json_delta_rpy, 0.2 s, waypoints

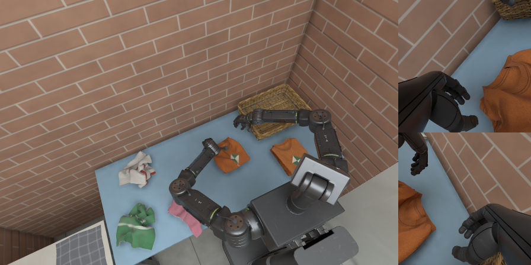R 614 -133 132, 0 1 -100, 86 50 0, 22, tips 12 22 104, 18 57 105, 3 56 105, -10 57 102, -23 58 92. L 586 75 85, 0 0 -100, -98 19 0, 28, tips 12 -19 105, 18 -59 106, 4 -59 105, -10 -60 102, -23 -61 91. Base. Camera -13 329 1328, 50 -16 -85, -41 -91 -7

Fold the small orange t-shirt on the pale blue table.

{"right": {"position": {"x": 0.0, "y": -0.1, "z": -0.1}, "thumb": {"thumb_x": 0.0, "thumb_y": 0.1, "thumb_z": 0.0}, "index": {"index_x": 0.2, "index_y": 0.3, "index_z": 0.1}, "ring": {"ring_x": 0.1, "ring_y": -0.2, "ring_z": 0.3}, "little": {"little_x": 0.0, "little_y": 0.1, "little_z": 0.0}}, "left": {"position": {"x": -5.3, "y": -8.4, "z": -14.5}, "rotation": {"roll": 0.0, "pitch": 0.1, "yaw": 10.5}, "thumb": {"thumb_x": 0.1, "thumb_y": 0.3, "thumb_z": 0.0}, "index": {"index_x": 0.0, "index_y": -0.1, "index_z": 0.0}, "middle": {"middle_x": 0.0, "middle_y": -0.1, "middle_z": 0.0}, "ring": {"ring_x": 0.0, "ring_y": -0.1, "ring_z": 0.0}, "little": {"little_x": 0.0, "little_y": -0.2, "little_z": 0.0}}}
